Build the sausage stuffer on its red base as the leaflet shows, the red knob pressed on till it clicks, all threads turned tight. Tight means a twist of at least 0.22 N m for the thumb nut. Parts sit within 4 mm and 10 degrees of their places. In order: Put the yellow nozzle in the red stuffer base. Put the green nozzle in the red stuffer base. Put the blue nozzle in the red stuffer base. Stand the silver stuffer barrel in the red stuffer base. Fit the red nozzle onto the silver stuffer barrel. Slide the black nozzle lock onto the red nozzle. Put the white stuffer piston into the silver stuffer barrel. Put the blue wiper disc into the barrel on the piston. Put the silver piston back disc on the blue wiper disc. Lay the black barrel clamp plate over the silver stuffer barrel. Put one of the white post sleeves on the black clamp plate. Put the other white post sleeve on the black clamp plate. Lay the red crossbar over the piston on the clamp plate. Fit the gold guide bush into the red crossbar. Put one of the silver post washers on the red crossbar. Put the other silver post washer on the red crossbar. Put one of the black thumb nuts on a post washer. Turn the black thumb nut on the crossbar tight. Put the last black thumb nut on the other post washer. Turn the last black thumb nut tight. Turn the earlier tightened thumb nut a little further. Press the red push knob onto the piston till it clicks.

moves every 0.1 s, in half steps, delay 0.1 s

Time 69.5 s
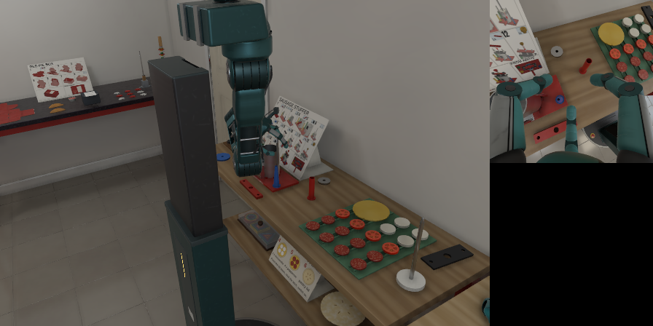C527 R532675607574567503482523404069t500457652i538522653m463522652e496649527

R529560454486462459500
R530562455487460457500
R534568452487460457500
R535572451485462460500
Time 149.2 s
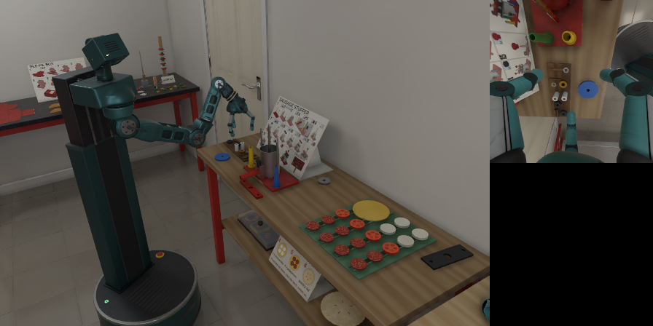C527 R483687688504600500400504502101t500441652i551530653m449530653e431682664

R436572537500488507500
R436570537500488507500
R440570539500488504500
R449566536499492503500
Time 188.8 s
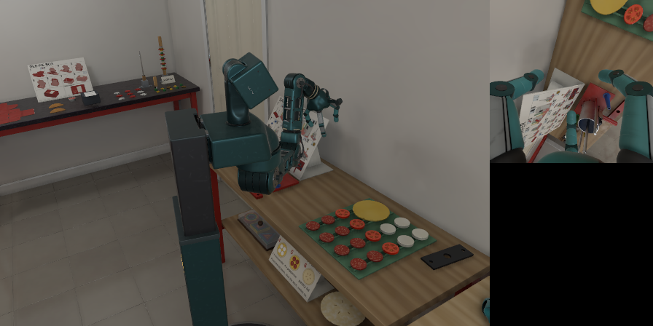C527 R580654605528595514408531476097t500443652i549528652m450529652e537666572

R568526426500526498500
R566530426500526498500
R564532425500528500500
R562534425500528500500
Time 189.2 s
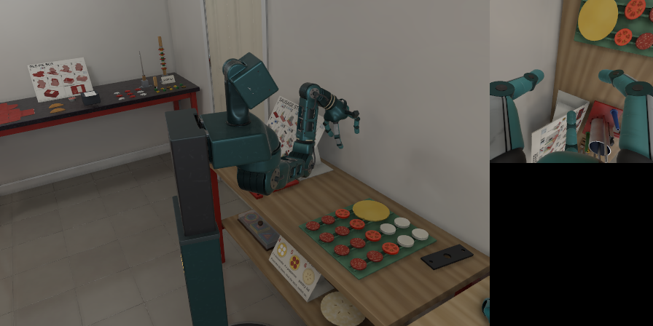C527 R593659591531594510406532493097t500443652i549528652m450529652e547673563

R560538422500530502500
R558540422499530504500
R556540421501530504500
R554542423503532505500
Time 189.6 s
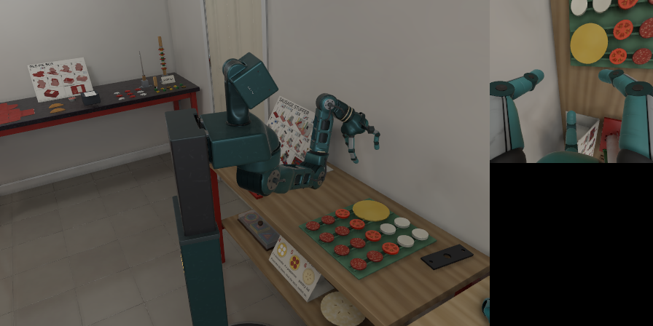C527 R607669571530595502406529517097t500443652i549528652m450529652e555679553

R552544422502532507500
R552546422504532509500
R552548422504534509500
R550550422504536509500
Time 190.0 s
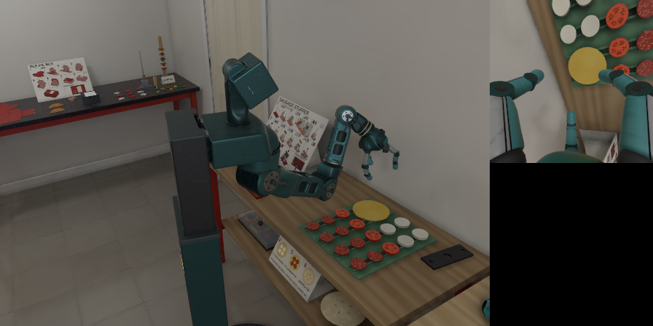C527 R617678556525597499411523538097t500443652i549528652m450529652e562684541

R550552424506536510500
R548550423505536512500
R548550421505538512500
R546552421507540514500
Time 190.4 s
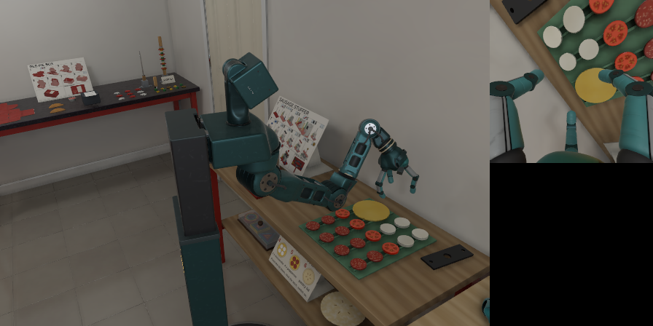C527 R628689538516599497423514563097t500443652i549528652m450529652e569685530

R544552420506540516500
R544552420506540516500
R547548419505538512500
R552542422502534509500
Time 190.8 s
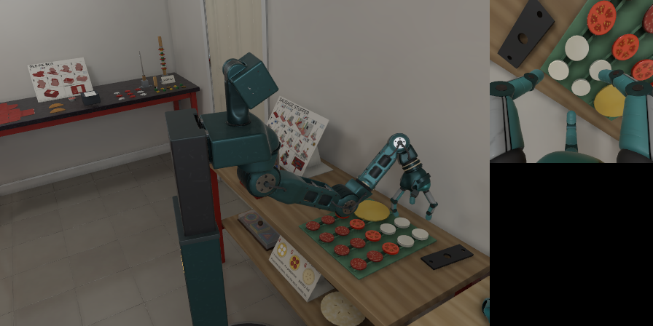C527 R639702518502600500448501585097t500443652i549528652m450529652e575681518

R560538424501528504500
R562534431500522500500
R556530442500516498500
R546528454500510498500
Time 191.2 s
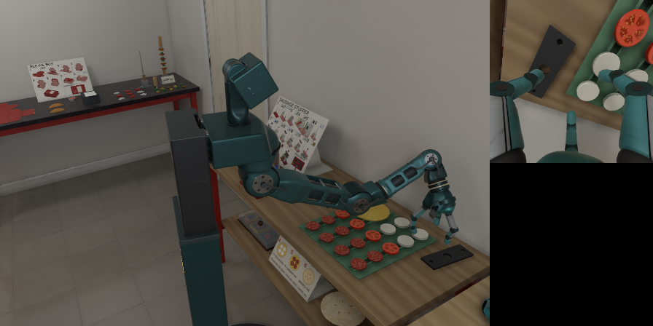C527 R650710504499600500463499593097t500443652i549528652m450529652e583670509

R530524470
R516520483
R510514494
R504508499499500498500
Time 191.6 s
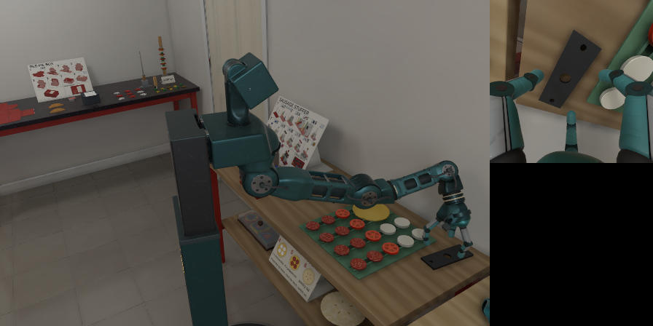C527 R655715498499600501466499594097t500443652i549528652m450529652e585665506

R500504502
R500502502
hold
hold
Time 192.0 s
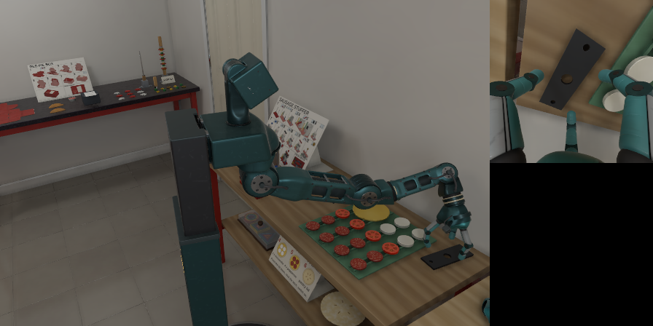C527 R656716498500600500466500594097t500443652i549528652m450529652e585665507

hold
R498514500
R498528501
R498534501
R500530500
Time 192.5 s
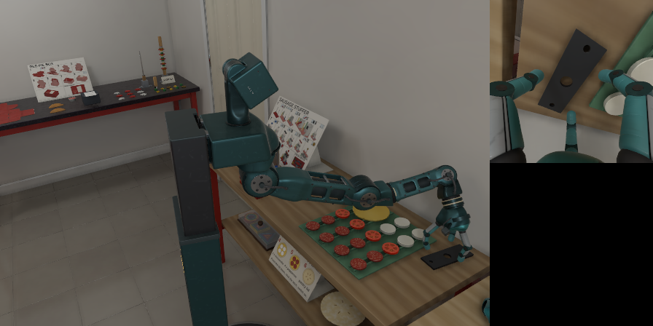C527 R655720498500600500466500594097t500443652i549528652m450529652e584667507

R500522500
R500514500
hold
R500506500
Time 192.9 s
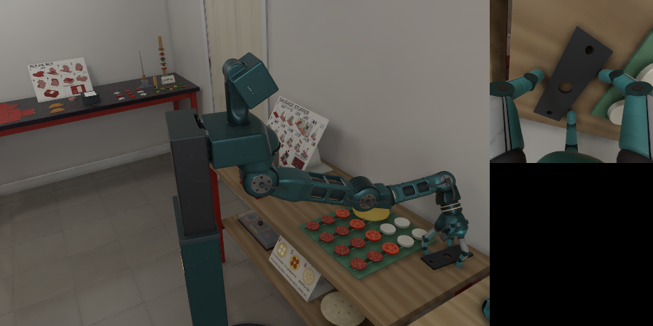C527 R655723498500600500466500594097t500443652i549528652m450529652e584668507

hold
hold
Rt500504500i497498500m503498500
Rt500509500i492495500m508496500
Rt500513500i489494500m511494500
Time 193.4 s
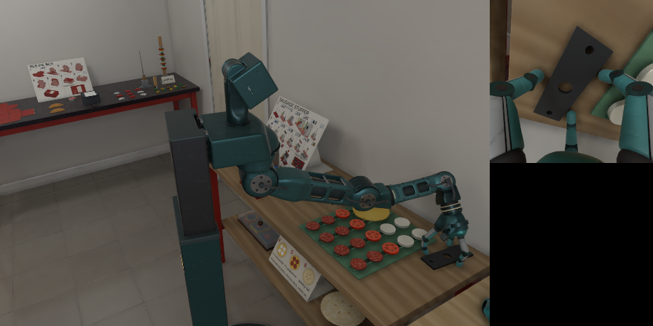C527 R655723498500600501466499594094t500446652i548528652m451528652e584667507

Rt500512500i489494500m511494500
Rt500504500i491495500m510494500
Rt500501500i497499500m502499500
Rt500505499i493496499m506496499
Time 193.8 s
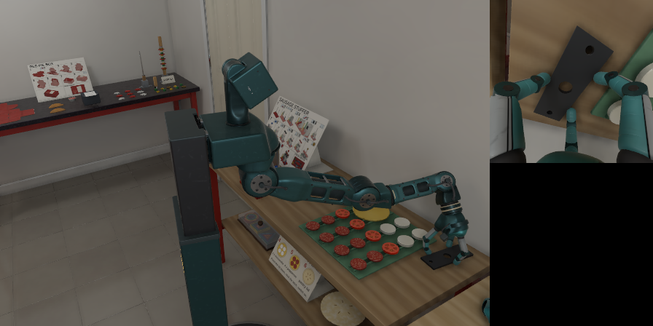C527 R655723498500600500466500594078t500453652i541524652m459524652e584667507

Rt500508499i491495499m509495499
hold
Rt500510499i490494499m510494499
R500504498
R500488498
R498468501500498500500
R486452517500492500500
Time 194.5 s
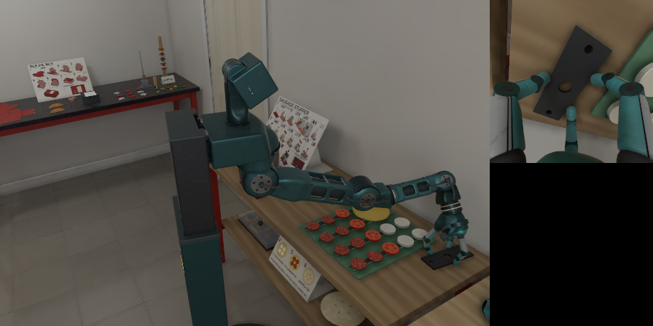C527 R655720498500600500466500594069t500453652i536521652m464521652e584668507

R471442536500486500500
R454444555500478502500
R444450571500472502500
R439456580501468502500
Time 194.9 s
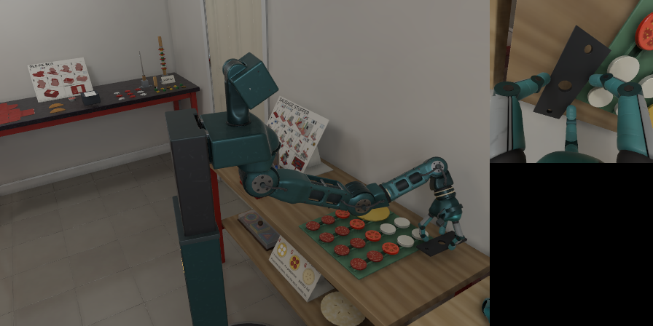C527 R646708509500600500452500588069t500453652i536521652m464521652e579678513

R439460582501464502500
R441462582500462502500
R445460583500458502500
R452456587499452498500
